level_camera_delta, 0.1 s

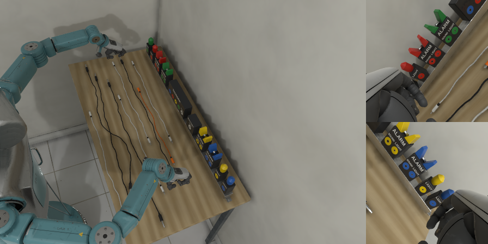R 113 1139 520, 9 98 -18, 90 0 44, 12, tips 17 27 106, 18 66 107, 6 43 75. L -241 1139 1259, -9 98 19, -91 0 -42, 12, tips 17 -28 106, 17 -66 108, 6 -44 74. Base. Camera 1295, 9 80 60, 99 -11 0

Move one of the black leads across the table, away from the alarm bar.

R500500500500500500501t500500500i500500500m500500500 L500500500500500500501t500500500i500500500m500500500 B517553496
